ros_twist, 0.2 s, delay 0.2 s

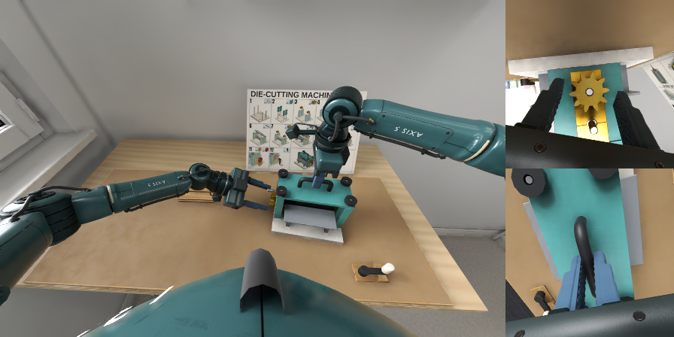R 447 -155 162, 0 -1 -100, 99 -14 0, 11. L 463 -23 62, 1 -91 -42, 94 -14 32, 56. Base. Camera 111 2 539, 71 2 -71, 3 -100 0

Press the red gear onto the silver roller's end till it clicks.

right_twist: {linear: {x: 0.000, y: 0.000, z: 0.000}, angular: {x: 0.00, y: 0.00, z: 0.00}}
right_gripper: {position: 0.000}
left_twist: {linear: {x: 0.037, y: 0.242, z: 0.038}, angular: {x: 0.75, y: -0.48, z: -0.11}}
left_gripper: {position: 0.056}
cmd_vel: {linear: {x: 0.000, y: 0.000}, angular: {z: 0.00}}
